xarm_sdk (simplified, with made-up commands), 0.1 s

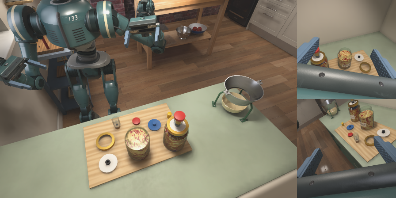R 392 -83 1125, 19 92 -34, 97 -23 -9, 110. L 381 375 1246, 95 -18 -26, -23 -96 -17, 110. Base. Camera 951 355 1567, -65 5 -76, 9 100 -1
right.set_servo_cartesian([392.0, -82.6, 1124.7, -164.5, -69.4, 61.9])
right.set_gripper_position(850)
left.set_servo_cartesian([380.7, 374.6, 1245.9, -147.9, -71.9, -44.2])
left.set_gripper_position(850)
base.move(0.0, 0.0, 0.0)

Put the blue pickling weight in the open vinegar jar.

right.set_servo_cartesian([392.0, -82.2, 1124.7, -164.7, -69.3, 61.9])
left.set_servo_cartesian([380.7, 375.1, 1245.7, -147.9, -71.9, -44.1])
base.move(10.3, 29.5, 1.8)
